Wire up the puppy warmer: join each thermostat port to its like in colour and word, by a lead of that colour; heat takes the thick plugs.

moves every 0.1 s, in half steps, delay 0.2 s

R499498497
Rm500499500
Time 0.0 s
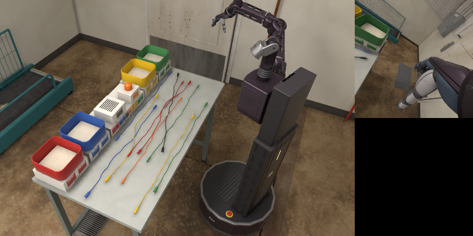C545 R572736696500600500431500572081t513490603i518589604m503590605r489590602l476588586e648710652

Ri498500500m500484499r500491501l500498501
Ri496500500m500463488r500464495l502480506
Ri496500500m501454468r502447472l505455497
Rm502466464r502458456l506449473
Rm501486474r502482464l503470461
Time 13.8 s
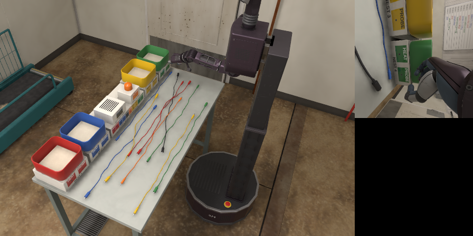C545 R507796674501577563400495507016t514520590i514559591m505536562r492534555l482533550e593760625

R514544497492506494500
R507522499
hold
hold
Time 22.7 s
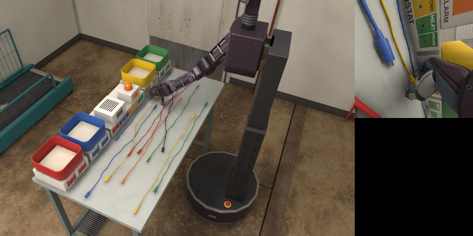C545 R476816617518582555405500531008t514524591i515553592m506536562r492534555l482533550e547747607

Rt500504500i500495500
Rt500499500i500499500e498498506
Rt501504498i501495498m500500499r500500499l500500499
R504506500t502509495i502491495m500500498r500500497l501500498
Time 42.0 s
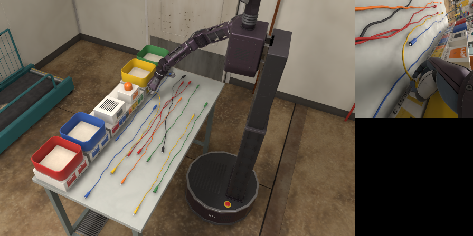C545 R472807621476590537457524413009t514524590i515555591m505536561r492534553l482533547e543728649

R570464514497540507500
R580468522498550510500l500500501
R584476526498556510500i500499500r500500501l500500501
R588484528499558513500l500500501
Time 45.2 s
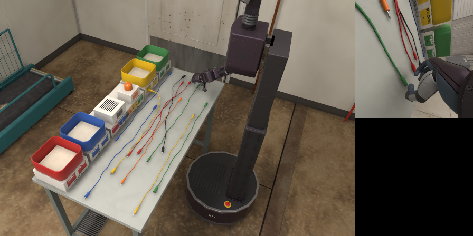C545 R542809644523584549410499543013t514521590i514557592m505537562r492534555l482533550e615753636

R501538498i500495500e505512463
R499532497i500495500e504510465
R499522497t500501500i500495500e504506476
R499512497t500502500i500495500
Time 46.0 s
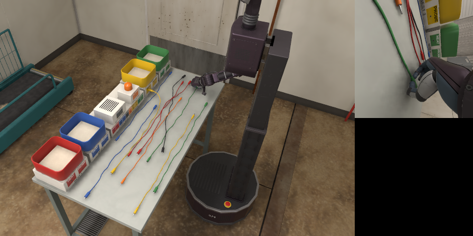C545 R542816644523584549410500543002t514528591i515548592m505537562r492534555l482533550e615756628

Rt502508495i502492495m500500497r500500497l500500498
R501506498t502511494i502490494
Rm500500497r500500498l501500498
Rt501511495i501490495m500500497r500500498l501501498
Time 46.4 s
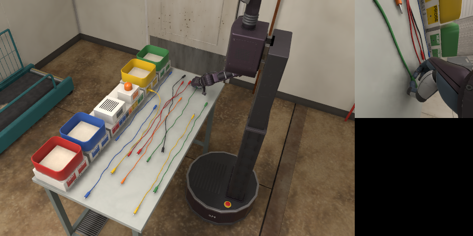C545 R542816644523584549410500543001t515528590i517547590m505537560r492534553l482533548e615756628

Rr500500498
R500502496t502516491i502485491m500500497r500500498l500500498
R500494496t504519489i504483489r500500498l500500498e506500492
R492480492498498499500t504520488i504482488m500500498r499500498e507502483
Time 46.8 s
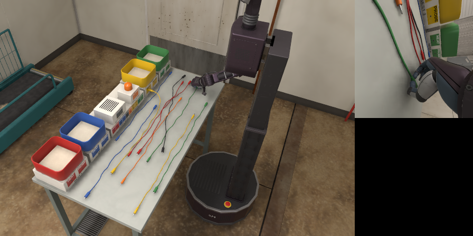C545 R542816644523584549410500543001t514529590i516547591m505537556r492534551l483534546e615756628

R482462492496496500500t503519489i504483489m500500498r499500498l500500498e506502481
R461454495488490502500t502514492i503487493m500500498r500501498e496504488
R436452502481480503500t501510494i502491495m500501498r500501498l500501498e477504514
R413458512473470502500l500501499e455500551
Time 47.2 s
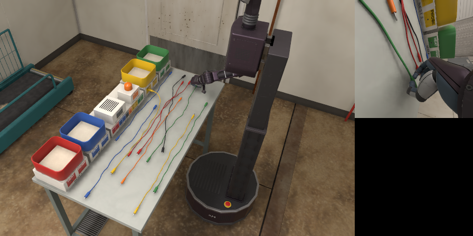C545 R538809642521587545408502538001t515528591i515547592m505537553r492535548l482533543e616756625

R401470520470462500500t501510495r500501499e439490581
R404480528473454497500i500490494l500501500
R421486534479448493500t502512494i500488492r500501500
R440490540488446493500t503514493i501486491
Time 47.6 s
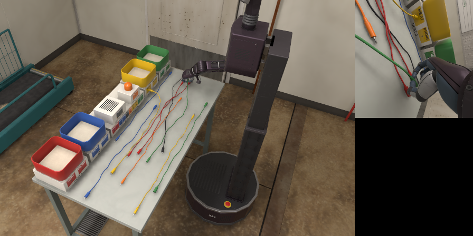C545 R521804646512593534401507516000t514529590i518547592m505538552r492535547l482535543e605755638

R454496544495444491500t503516491i501485489
R466500546499442491500t504518489i503483486
R474500548503442493500t504520487i505482485
R482500549506442496500
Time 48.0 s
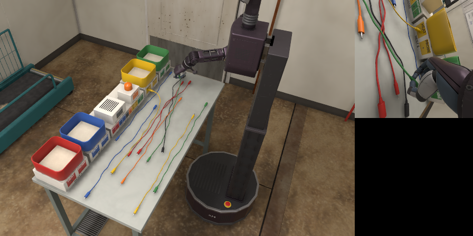C545 R510803655504594533405514473000t514530590i516546592m505538552r492536547l482535543e596746654

R493500549512444498500t503519488i504482486
R502502548514444502500t503518489
R509502547516444502500
R511502546516444504500
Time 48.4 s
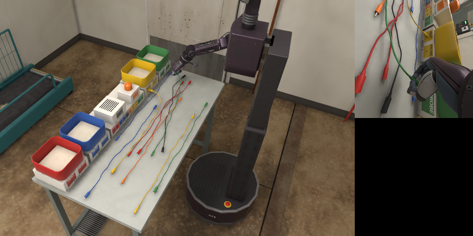C545 R509804665490591540422518440000t515530590i516546592m505538552r492536547l482535543e591736665

R511502546515444506500t503517490i504483487
R503506545514448508500t502512494i502487491r500501499
R494512541512456507500t502507496i502491494
R483520532508468506500
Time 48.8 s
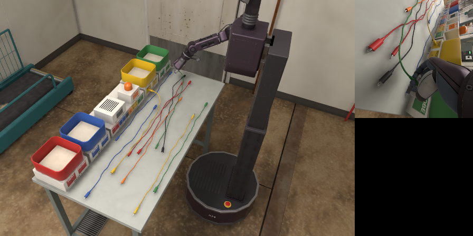C545 R510804673474587542444522420000t515530590i516546592m505538552r492536547l482535543e590729671

R476524522506478502500
R475524513502488501500t501509496
R480518507500492500500
R488510502
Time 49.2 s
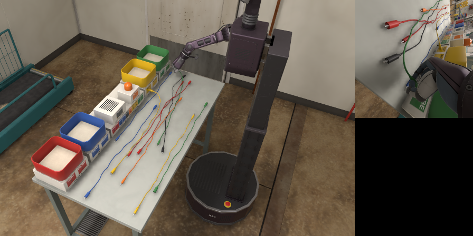C545 R505809679465585540457523413001t516529590i516546591m505538552r492537546l482535543e584732669

R494502500
hold
hold
hold
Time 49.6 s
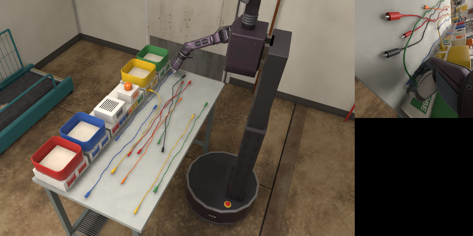C545 R503810680464585539459523412001t516529590i516546591m505538552r492537546l482535543e581733667

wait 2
R503498499
hold
R503498499
hold
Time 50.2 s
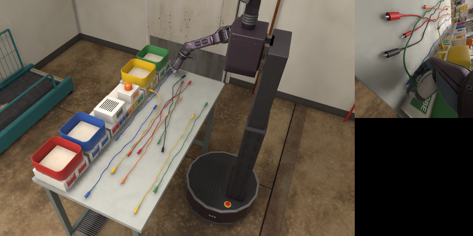C545 R504810680464585539459523412001t516529590i516546591m505538552r492537546l482535543e581733667

hold
hold
hold
R497498503496498488500
R492496508493498475500
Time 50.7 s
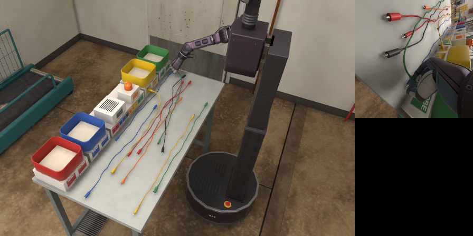C545 R504810680464585539459523412001t516529590i516546591m505538552r492537546l482535543e581733667

R490494509491498475500t500509496
R491496505492498482500
R492498503496498490500
R490498502
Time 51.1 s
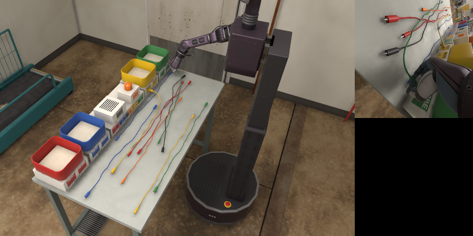C545 R503810681475590535463524410001t516529590i516546591m505538552r492537546l482535543e573732666

R490496504
R490498502502502501500
R492498503505506509500
R495498502508510516500
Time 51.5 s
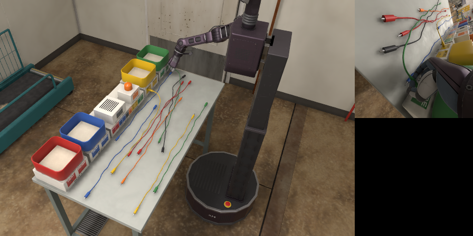C545 R501810682478592533465524410001t515529590i516546591m505538552r492537546l482535543e569731665

R497496503509512521500t499511496i502489493
R496496500509512521500t500513494i503487491
R493498501507508514500t500515493i503486490
R493498501504504506500t501516491i503484488
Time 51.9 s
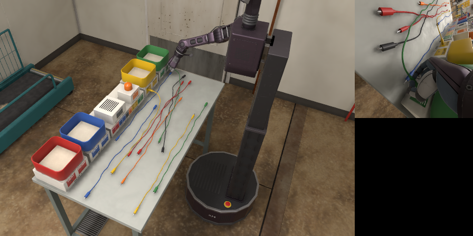C545 R500809683471587539457524413000t515529590i516546591m505538552r492537546l482535543e575733666

Rt501518490i504483486
R496498498t501518489i504482485
hold
hold
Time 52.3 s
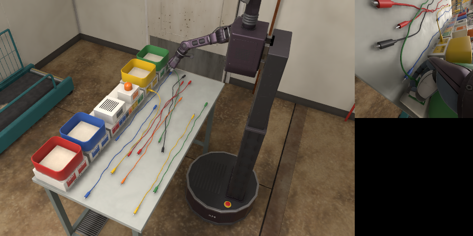C545 R499809683468585542453524415000t515530590i516546591m505538552r492537546l482535543e576733666

hold
hold
R509498495
R516498492
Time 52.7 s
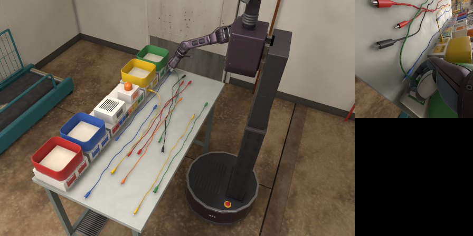C545 R499809683468585542453524415000t515530590i516546591m505538552r492537546l482535543e576733666

R516500492t501516492i503483487
Rt501511495i502487490
Rt501506498i502490494
hold
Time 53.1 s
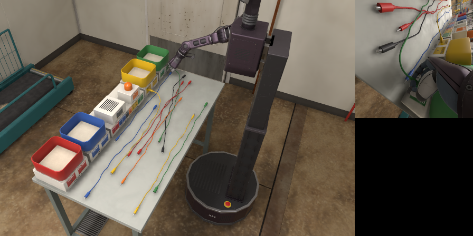C545 R502809682468585542453524415000t513530590i516546591m505538552r492537546l482535543e579733667

Rt502507497i502490493
hold
R501500498498500499500
R503504497496496490500
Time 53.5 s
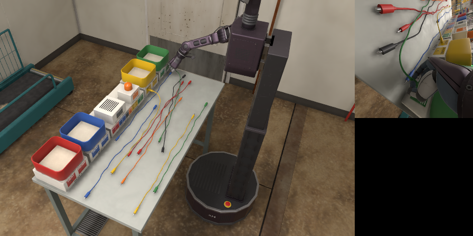C545 R502809682469585542453524415001t514529590i516546592m505538552r492537546l482535543e579733667

R503508497492492482500
R502510496490490476500
R503510497490490476500
R502504496494492482500
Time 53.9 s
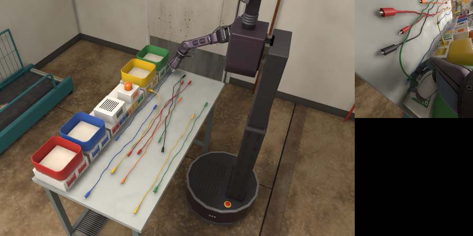C545 R502811682474589538458525413000t514529590i516546591m505538552r492537546l482535543e573733666

R502500496
hold
hold
hold
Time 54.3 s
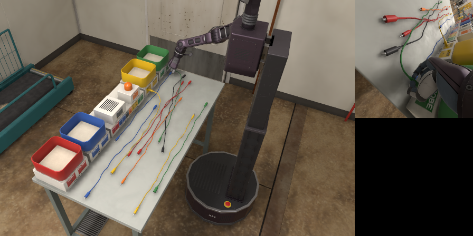C545 R503812682481592534464525410000t514529590i516546591m505538552r492537546l482535543e568732664

hold
R497496501498500499500
R497492503
R495492502
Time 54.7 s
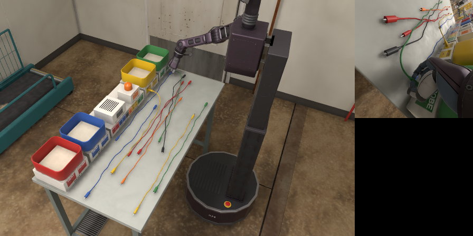C545 R503812682481592533464525410000t514529590i516546591m505538552r492537546l482535543e568732664

R497494501
hold
R498498499
R496498500
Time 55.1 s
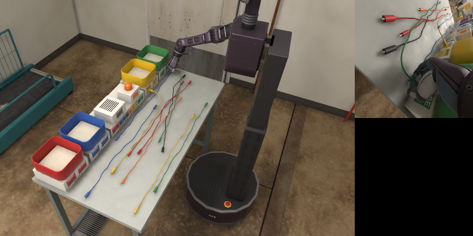C545 R502811682482593533464525410000t514529590i516546591m505538552r492537546l482535543e567732664

R493498501500502500500
R493498501503506508500
R496498500505510515500
R500498500507512520500
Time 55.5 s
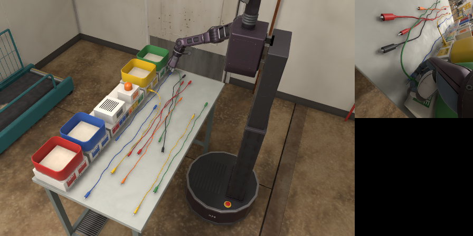C545 R500811683481592533463525411000t514529590i516546591m505538552r492537546l482535543e566732663

R500496500506510522500
R497498501505506515500
R496498500
Rt503509497
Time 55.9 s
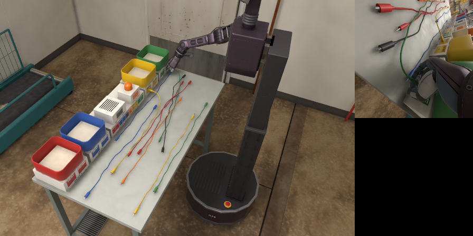C545 R500811683472588538454523414001t514529590i517546591m505538552r492537546l482535543e574733665

Rt503511495i502488491
R496498498t503514494i502486490
Rt503515493i503485488
Rt504517491i504483486
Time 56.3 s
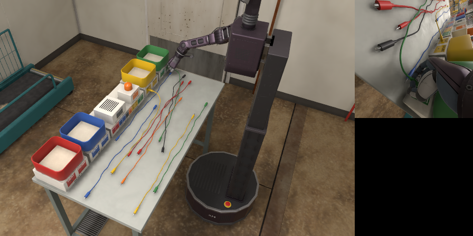C545 R500811683472588538454523414000t514529590i516546592m505538552r492537546l482535543e574734665

Rt504518490i505481484
R498496499503498503500t504519489i505481483
R496492498506494511500t504520489
R497488497510490517500
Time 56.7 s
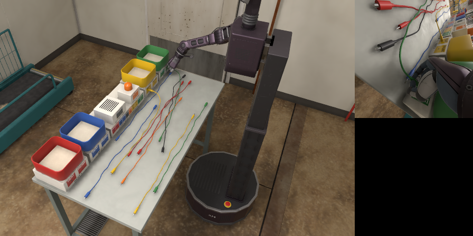C545 R500811683471587539454523414000t514529590i516546592m505538552r492537546l482535543e574734665

R500488496513486521500i505480483
R496488498510488517500
R490492502
R484494507503498503500
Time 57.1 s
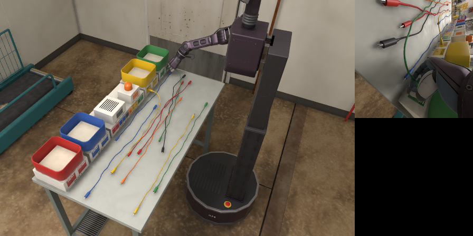C545 R499809683458581542458524412000t515530590i516547592m505538552r492537546l482535543e579735665

R482496508
R479494509
R478494511
R480494511t503518490
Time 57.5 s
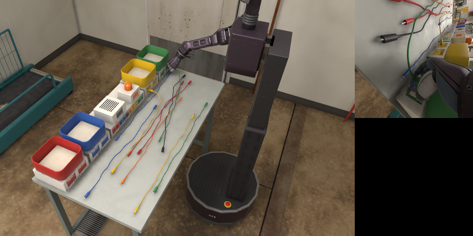C545 R498809684457580542459524412000t515531589i516546592m505538552r492537546l482535543e577735664

hold
R487494505
R490494502
R491494501
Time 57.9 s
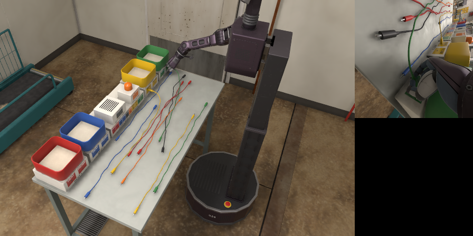C545 R497809684457580542459524412000t516531589i516547591m505538552r492537546l482535543e575735664

Rt502517491i505480482
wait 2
R497494501t501509496i502488492
R501496498t501500500i500499500
Rt500498500i500502500
